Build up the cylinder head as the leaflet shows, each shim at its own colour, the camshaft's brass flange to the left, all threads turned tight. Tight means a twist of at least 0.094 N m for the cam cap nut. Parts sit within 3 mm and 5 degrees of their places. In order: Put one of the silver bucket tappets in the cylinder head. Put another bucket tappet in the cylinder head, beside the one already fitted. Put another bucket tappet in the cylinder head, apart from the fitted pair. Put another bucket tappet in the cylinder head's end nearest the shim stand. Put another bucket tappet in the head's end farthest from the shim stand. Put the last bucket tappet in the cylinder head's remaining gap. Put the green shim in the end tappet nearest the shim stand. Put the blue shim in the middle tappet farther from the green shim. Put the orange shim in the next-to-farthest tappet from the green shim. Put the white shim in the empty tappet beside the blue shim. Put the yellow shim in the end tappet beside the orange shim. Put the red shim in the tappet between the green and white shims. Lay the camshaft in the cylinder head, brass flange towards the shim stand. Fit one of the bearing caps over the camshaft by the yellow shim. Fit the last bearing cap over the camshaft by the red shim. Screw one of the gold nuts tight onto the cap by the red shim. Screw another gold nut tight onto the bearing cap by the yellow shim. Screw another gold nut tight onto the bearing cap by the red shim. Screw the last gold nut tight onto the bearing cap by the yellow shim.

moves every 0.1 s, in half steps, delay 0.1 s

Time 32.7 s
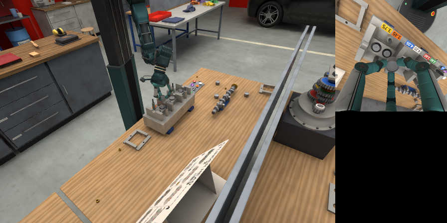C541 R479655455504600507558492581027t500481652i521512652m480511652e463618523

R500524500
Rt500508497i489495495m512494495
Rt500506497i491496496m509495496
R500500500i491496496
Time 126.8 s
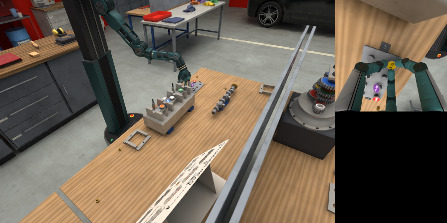C541 R519693536500600500431500573013t500486650i514508650m487507650e444623566

Rt500501500i496498498m504498498
Rt500502500i495497498m505497498
Rt500503499i494496497m506497497
R500506500t500504498i493496496m507496496
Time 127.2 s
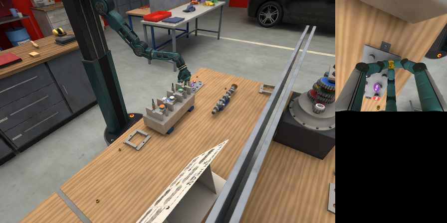C541 R519692536500600500431500573013t500486650i514508650m488507651e444623566

Rt500505498i492495496m508495496
Rt500506498i491495495m509495495
Rt500507497i490494494m510494494
Ri489493494m511494494
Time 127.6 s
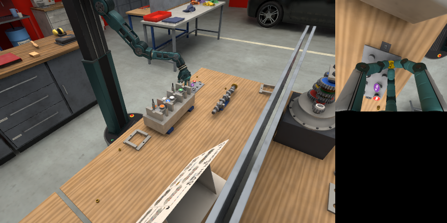C541 R519692536500600500431501573013t500486650i514508650m488507650e444623566

Rt500508496i487493493m512493493
Rt500509496m513492492
R500504500
R500502500
R500496500
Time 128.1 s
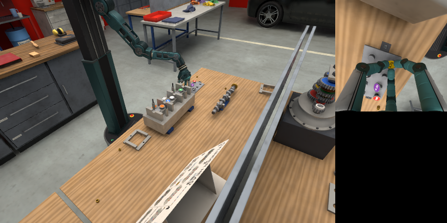C541 R519692536500600500431500573013t500486650i514508650m488507650e444623566

R498488500
R500484500
hold
hold
